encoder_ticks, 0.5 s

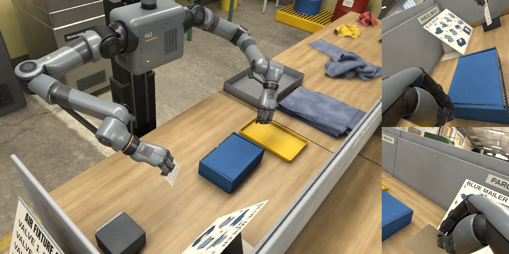R joints -8 84 -2 119 101 -33 -1, 528 -320 1037, 9 41 -91, 91 33 24, 0, tips 16 41 123, 24 53 124, 6 54 125, -13 50 120. L joints 20 62 -27 114 78 -52 -10, 551 180 982, 0 -17 -98, -66 74 -13, 0, tips 17 -40 123, 24 -52 125, 6 -50 124, -13 -52 121. Torso joints 734. Base. Camera 1058 -769 1804, -53 55 -65, 69 72 5
1960,2999,2028,3397,3194,1671,2034,0,16,41,123,24,53,124,6,54,125,-13,50,120,2273,2748,1742,3349,2937,1455,1932,0,17,-40,123,24,-52,125,6,-50,124,-13,-52,121,734,0,0,2048

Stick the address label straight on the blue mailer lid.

2076,2799,1827,3499,2546,1670,2471,0,18,50,120,23,47,122,6,50,123,-13,50,120,2299,2726,1729,3325,2954,1452,1883,1,17,-44,122,24,-50,124,6,-50,123,-14,-52,121,733,0,0,2048
